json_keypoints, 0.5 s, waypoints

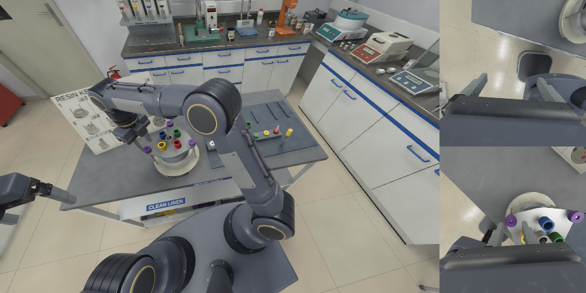R 464 122 192, 0 0 -100, 72 -70 0, 39. L 271 341 286, 0 0 -100, 0 -100 0, 110. Base. Head -22 55. Camera 39 -25 660, 53 -22 -82, -37 -93 0
{"right": {"points": [464.7, 122.3, 312.3, 443.4, 142.7, 192.3, 485.6, 101.5, 192.2]}, "left": {"points": [271.3, 340.9, 405.9, 271.1, 275.8, 285.9, 271.1, 405.8, 285.8]}, "base": [0.0, 0.0, 0.000], "head": [-0.384, 0.960]}

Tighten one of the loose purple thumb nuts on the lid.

{"right": {"points": [462.1, 124.5, 284.6, 439.9, 144.1, 164.6, 484.1, 105.1, 164.5]}, "left": {"points": [271.5, 340.9, 405.8, 271.3, 275.8, 285.9, 271.3, 405.8, 285.8]}, "base": [0.1, 0.2, 0.000]}
